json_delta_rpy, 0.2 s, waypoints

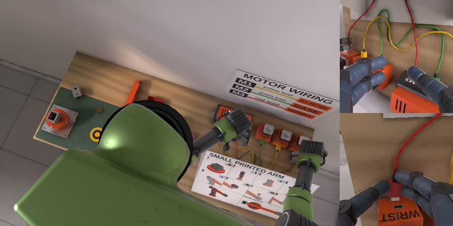R 524 -195 34, -4 13 -99, -41 90 13, 10, tips 0 -17 144, 12 7 146, -12 12 146. L 402 64 136, 17 -51 -84, -29 79 -53, 29, tips 0 24 146, 12 -22 147, -12 -22 146. Base. Camera 53 148 1285, 21 18 -96, 64 -77 -1

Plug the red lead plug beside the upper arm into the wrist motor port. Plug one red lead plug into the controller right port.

{"right": {"position": {"x": 1.3, "y": 0.3, "z": -0.6}, "rotation": {"roll": 0.1, "pitch": 0.0, "yaw": 0.0}, "grip": 0.00, "thumb": {"thumb_x": 0.0, "thumb_y": 10.1, "thumb_z": -3.5}, "index": {"index_x": 0.0, "index_y": -6.8, "index_z": -2.7}, "middle": {"middle_x": 0.0, "middle_y": -8.0, "middle_z": -3.1}}, "left": {"position": {"x": -0.6, "y": -0.1, "z": -0.6}, "rotation": {"roll": -0.4, "pitch": -0.3, "yaw": 0.0}, "thumb": {"thumb_x": 0.0, "thumb_y": 0.2, "thumb_z": -0.1}, "index": {"index_x": 0.0, "index_y": -0.3, "index_z": 0.0}, "middle": {"middle_x": 0.0, "middle_y": -0.4, "middle_z": 0.1}}, "base": {"forward": 0.1, "left": 0.1, "turn_left": 0.0}}
